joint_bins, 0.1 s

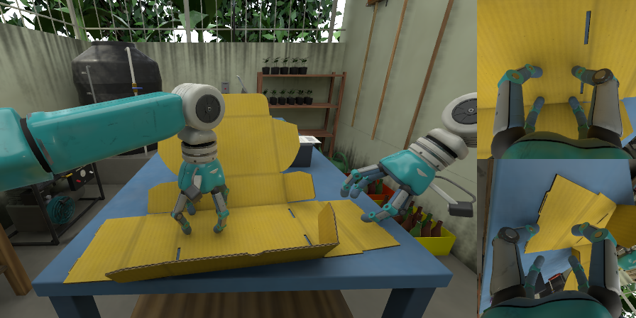R joints 33 36 -18 81 74 -82 -57, 524 -243 37, 14 58 -80, 17 79 60, 67, tips 0 -42 123, 38 0 123, 0 38 123, -39 0 123. L joints 58 12 -46 66 48 -97 8, 508 67 15, 0 1 -100, -74 67 0, 64, tips 0 39 123, 36 0 123, 0 -39 123, -39 0 123. Torso joints 466. Base. Head 0 22. Camera 168 0 277, 93 0 -37, 0 -100 0

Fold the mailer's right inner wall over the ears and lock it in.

128 129 129 130 129 127 129 132 128 128 128 128 128 128 128 128 128 128 128 128 128 128 128 128 128 128 128 130 128 128 128 128 128 128 128 128 128 128 128 128 128 128 128 128 128 128
